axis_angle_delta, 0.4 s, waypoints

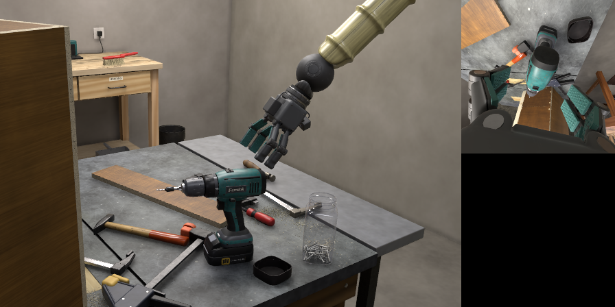R 845 -484 1147, 57 -9 -82, 17 99 1, 101. Camera 1411 516 1551, -42 -84 -33, -90 44 4

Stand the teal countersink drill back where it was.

position: 5.6 -1.1 -7.3; rotation: -0.08 -0.80 -0.59 0.3
